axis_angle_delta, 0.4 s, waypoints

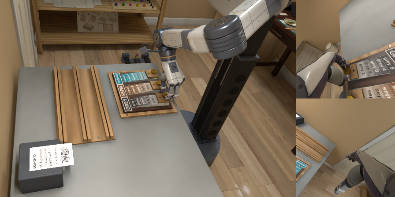R 520 -114 358, 0 0 -100, 100 0 0, 96, tips 15 -12 123, 21 106 124, 4 106 125, -13 107 122, -28 104 102. L 381 234 47, -1 0 -100, 23 -97 0, 19, tips 14 -29 124, 24 -63 126, 6 -63 125, -10 -43 56, -22 -41 51. Camera 799 936 731, -33 -67 -67, -94 29 17

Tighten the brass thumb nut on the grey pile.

right position: 0.0 0.0 0.0
left position: 0.0 0.0 0.1; rotation: 0.00 0.00 1.00 21.6; gripper: 3.0; thumb: 0.0 0.6 -0.1; index: 0.0 -0.7 -0.1; middle: 0.0 -0.6 0.0; ring: 0.0 0.0 0.0; little: 0.0 0.0 0.0
